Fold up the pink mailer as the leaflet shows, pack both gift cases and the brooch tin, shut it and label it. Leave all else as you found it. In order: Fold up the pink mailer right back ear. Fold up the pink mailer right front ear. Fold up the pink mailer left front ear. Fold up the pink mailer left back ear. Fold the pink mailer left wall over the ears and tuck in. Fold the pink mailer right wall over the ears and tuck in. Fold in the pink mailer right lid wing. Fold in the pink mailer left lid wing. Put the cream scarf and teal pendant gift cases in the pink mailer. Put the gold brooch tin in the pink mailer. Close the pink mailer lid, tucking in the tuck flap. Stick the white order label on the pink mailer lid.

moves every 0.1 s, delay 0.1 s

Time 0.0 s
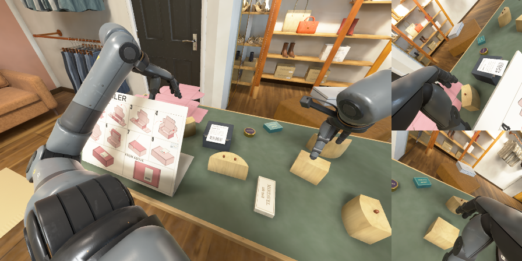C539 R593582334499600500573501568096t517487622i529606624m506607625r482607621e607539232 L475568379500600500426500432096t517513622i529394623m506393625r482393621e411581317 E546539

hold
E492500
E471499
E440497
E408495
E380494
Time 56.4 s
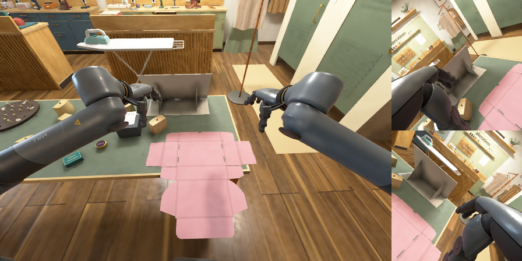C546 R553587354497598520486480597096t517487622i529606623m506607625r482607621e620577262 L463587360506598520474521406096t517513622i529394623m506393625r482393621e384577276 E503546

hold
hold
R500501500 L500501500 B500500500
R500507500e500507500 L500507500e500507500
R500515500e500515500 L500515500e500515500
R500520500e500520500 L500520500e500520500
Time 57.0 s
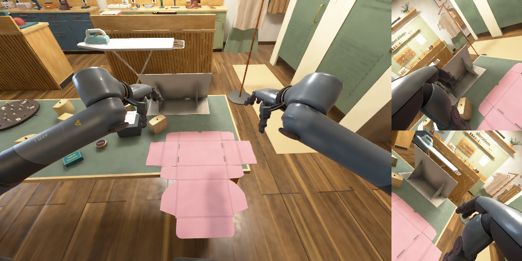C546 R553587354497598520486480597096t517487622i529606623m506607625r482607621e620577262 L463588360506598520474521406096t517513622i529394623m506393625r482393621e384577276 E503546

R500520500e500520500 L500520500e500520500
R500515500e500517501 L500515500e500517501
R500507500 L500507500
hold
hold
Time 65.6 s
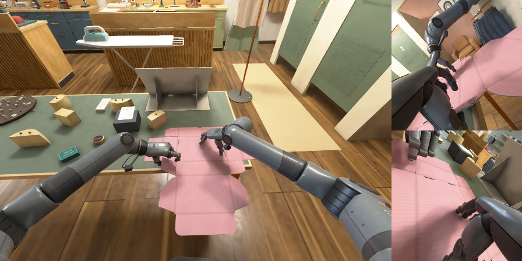C546 R521654372496600501423496564096t517489622i529606623m506607624r482607621e592596285 L477649349536593507409537484025t518482608i527425609m506456575r487460567e393598271 E503546

L529492503500500497500
L531500504500500498500t500500499
L530509504
L526518504500500499500m500501499
L521525503
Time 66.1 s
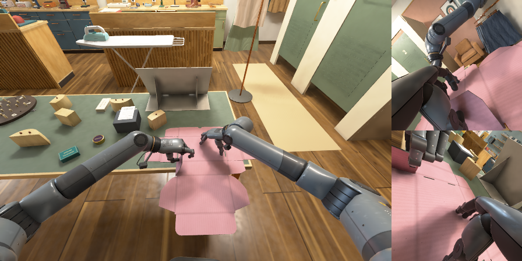C546 R521654372496600501423496564096t517489622i529606623m506607624r482607621e592596285 L493647349540592507410540484026t517483607i527425609m506456575r487460567e400602276 E503546

Rm500504501 L514524503
L507514503
L498498503500499501500
L492482502499500502500t500500501
L485470503499500503500
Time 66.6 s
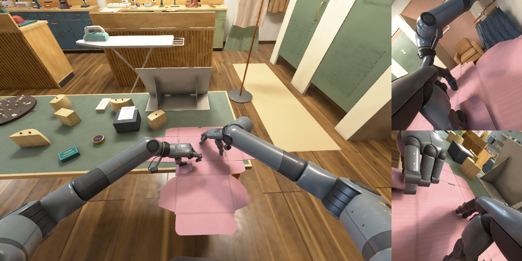C546 R521654372496600501423496564096t517489622i529606623m506607625r482607621e592596285 L498651349539592507410540484025t517482607i527425609m506456575r487460567e401602277 E503546

L478469503499500504500
Rm500504500 L473473502498500504500
L471476503498500505500
L475482503499500504500
L487492503499500502500
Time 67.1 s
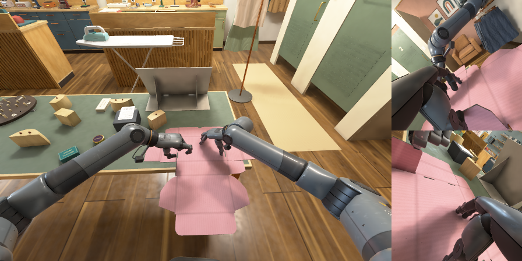C546 R521654372496600501423496564096t517489622i529606623m506607625r482607621e592596285 L484635349531595506407532483026t517483608i527425609m506456575r487460567e391593275 E503546

hold
hold
Rt500503500
hold
hold
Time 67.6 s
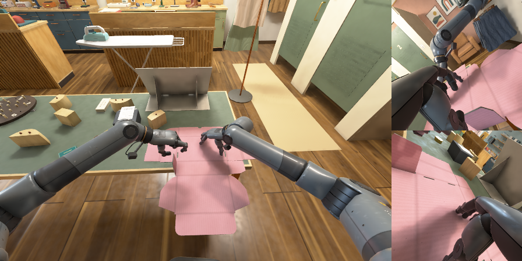C546 R521654372496600501423496564096t517489621i529606623m506608624r482607621e592596285 L482634349530595506406531483026t517483608i527425609m506456575r487460567e391592276 E503546

L499503504
L499504504
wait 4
Rm500503501
Lt500502504i500496506m500500505r500500501
Lt500510512i501486514m500495523r500502515
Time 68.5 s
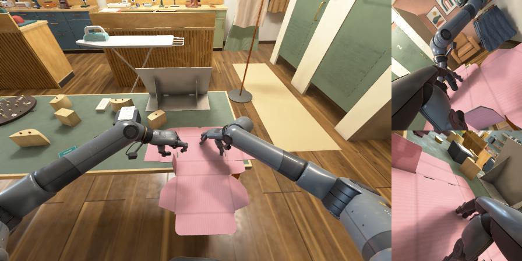C546 R521654372496600501423496564096t517489621i529606623m506607625r482607621e592596285 L482635349530595506406531483027t517483609i527424611m506456576r487460567e391592276 E503546

Lt500522514i502476513m500471542r500490540
Lt500525509i502478507m500448542r497450551
Lt500518502m500444523r495434535
Lm500470505r496448511
Rm500503500 Lt500504499i500497499m500485499r498478499
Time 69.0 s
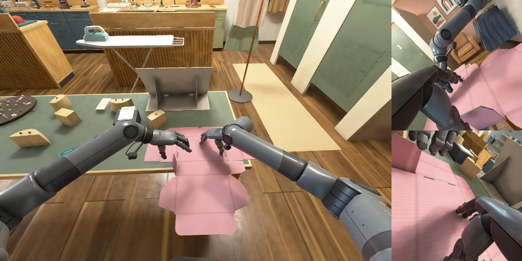C546 R521654372496600501423496564096t517489621i529606623m506607625r482607621e592596285 L482635349530595506406531483096t517511622i529396624m506399625r483401622e391592276 E503546

Lr499492499
hold
R500506500 L499503502499501502500t500489502i499508501m500506500r500504499
R500485500 L498504499499504507500i499511501m500512500r501511500
R501464499t500499501e510483506 L497505495499506510500t500488501i499513501m500512500r501511500
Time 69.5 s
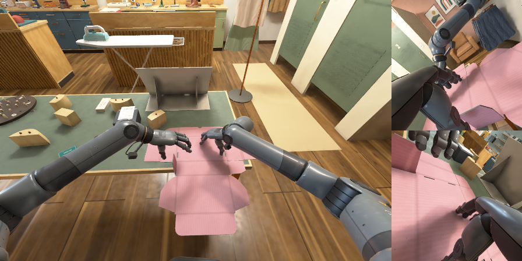C546 R521651371497600498423499564096t517492622i529606623m506610625r482607621e593595284 L482635348526596504405526485087t517504624i528402625m506401625r483399621e391591275 E503546

R506449497t499496500m500498500 L496504491498506512500t500489500i499512500m500512500r501512500
R514451490500500500500m500497500 L497504489498507513500t500489500i499512500m500512500r501511500
R527462483502499503500t500498500 L499505491499507512500t500488500i499511500m500512500r501511500
R538473479503498505500 L499508494499506511500t500488500i499512500m500512500r501511500
R543482476504498505500 L499512495499504508500t500490500i499512500m500512500r501512500
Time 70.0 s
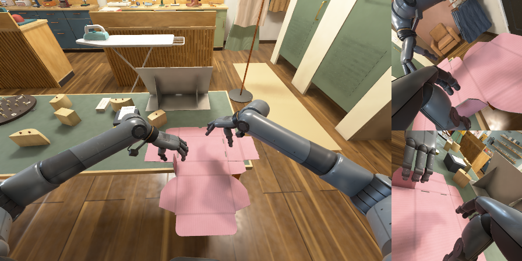C546 R532629364494600501422494563096t517487622i529606623m506608625r482607621e607586277 L480639343504600500400504497050t517487624i526421625m506420625r484418621e393588281 E503546

R545486474504498505500 L499515496499502505500t500491500i499512500m500512500r501512500
R544488473503498505500 L498517497500501502500t500491500i499506500m500511500r501512500
R543488474504498505500 L498516499t500491500i499506500m500505500r501506500
R544488474504498505500 L499510499t500499499r500505500
R545488474503498505500 Lt501492498i499508498m500504499
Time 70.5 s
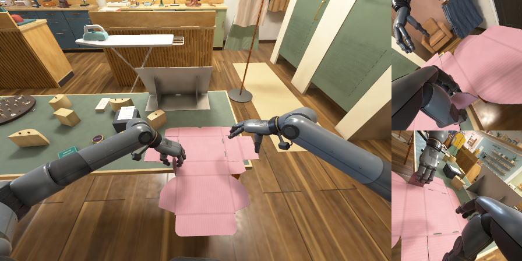C546 R556622350485598510421482559096t517487622i529606623m506607625r482607621e623576254 L479646342500600500400500499025t517475624i525434625m506433625r486432621e394590281 E503546

R546488474503498505500 Lt500497500i500501500m500502500
R546488474504498505500 Lt500495499i500502499m500501499
R544488474504498505500 Lt499502501i500497501m500499501
R544488474504498505500 Lt500501500m500499500
R545488474504498505500 Lt500501501
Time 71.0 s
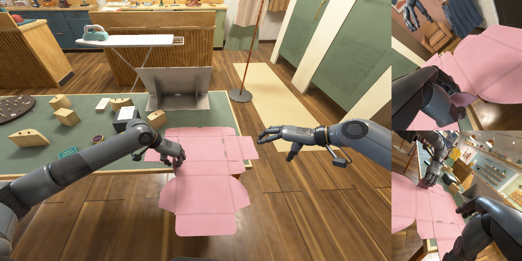C546 R579615336475595517422470554096t517487622i529606623m506607625r482607621e628565231 L479646342500600500400500499021t517472623i525435625m506434625r486434621e394590281 E503546

R539490478503498504500
R522495488
hold
hold
Lt500495500i499506500m500504501r500505500
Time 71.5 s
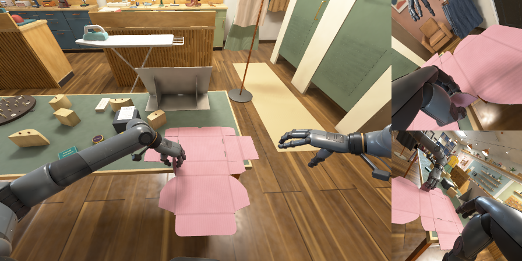C546 R589612330472594519422466552096t517487622i529606623m506607625r482607621e627567223 L479646342500600500400500499021t517472624i525435625m506434624r486434621e394590281 E503546

Lt500494500r501506500
Lt500494500i499507500m500505500r501506500
Lt500495500i499507500m500506500r501506499
Lt500495500i499507500m500506500r501506499
Lt500495499i499506499m500506499r501506500
